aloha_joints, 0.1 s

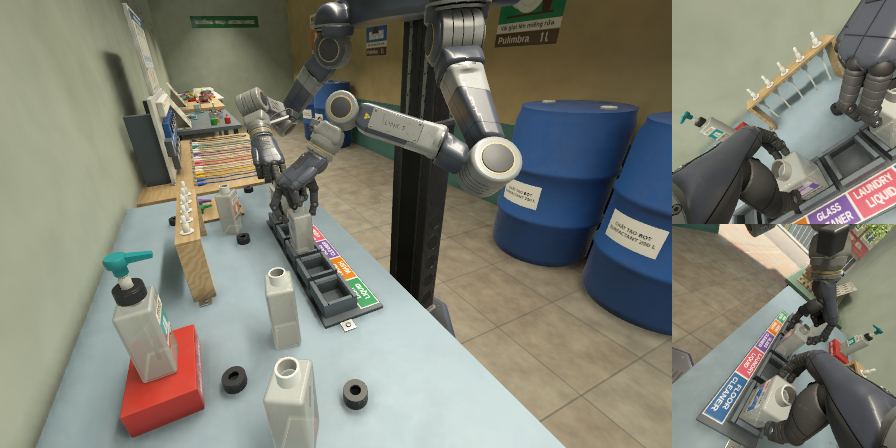R joints 53 45 -84 106 67 -73 -32, 402 -68 923, 0 0 -100, 25 97 0, 62, tips 14 6 124, 24 83 125, 6 83 125, -10 42 57, -22 41 51. L joints 53 42 -91 114 21 -78 39, 446 104 922, 0 0 -100, -97 25 0, 50, tips 15 -15 125, 24 -79 126, 6 -80 125, -10 -42 56, -22 -41 51. Torso joints 630. Base. Camera 759 663 1222, -53 -71 -46, -79 62 -5
[0.927, 0.732, -1.586, 1.994, 0.368, -1.370, 0.677, 0.52, 0.015, -0.015, 0.125, 0.024, -0.079, 0.126, 0.006, -0.080, 0.125, -0.010, -0.042, 0.056, -0.022, -0.041, 0.051, 0.932, 0.794, -1.471, 1.847, 1.161, -1.275, -0.557, 0.65, 0.014, 0.006, 0.124, 0.024, 0.083, 0.125, 0.006, 0.083, 0.125, -0.010, 0.042, 0.057, -0.022, 0.041, 0.051, 0.630, 0.000, 0.000, 0.000]

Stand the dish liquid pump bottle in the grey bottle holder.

[0.862, 0.786, -1.479, 2.008, 0.399, -1.476, 0.752, 0.63, 0.015, -0.009, 0.125, 0.024, -0.085, 0.126, 0.006, -0.085, 0.125, -0.010, -0.041, 0.059, -0.022, -0.041, 0.055, 0.909, 0.848, -1.396, 1.848, 1.197, -1.309, -0.499, 0.74, 0.014, 0.003, 0.124, 0.024, 0.090, 0.125, 0.006, 0.089, 0.125, -0.010, 0.041, 0.063, -0.021, 0.039, 0.056, 0.631, 0.000, 0.000, 0.000]
